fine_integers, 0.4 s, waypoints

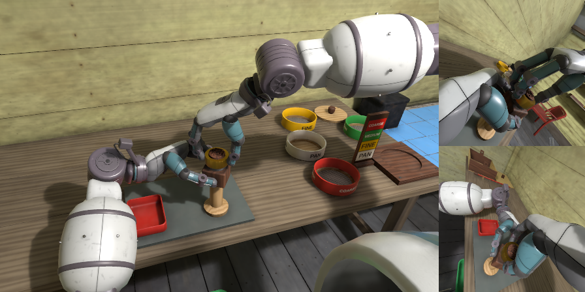R 620 312 194, 2 -1 -100, 39 92 0, 50, tips 22 23 153, 30 93 154, 6 93 154. L 625 317 138, -31 -91 -26, -95 32 1, 52, tips 21 -22 153, 29 -94 154, 5 -94 155. Base. Camera 50 324 622, 82 -3 -58, -2 -100 1
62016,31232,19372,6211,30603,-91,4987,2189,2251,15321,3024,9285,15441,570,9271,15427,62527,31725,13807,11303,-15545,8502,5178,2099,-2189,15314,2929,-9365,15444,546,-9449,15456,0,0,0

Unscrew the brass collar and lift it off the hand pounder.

62053,30925,19392,-2234,31251,0,3488,2037,3460,15134,2919,8489,15342,570,8775,15335,62562,31770,13767,11280,-15556,8497,3734,2219,-5412,14516,3007,-7266,15028,602,-8101,15067,21,-7,4
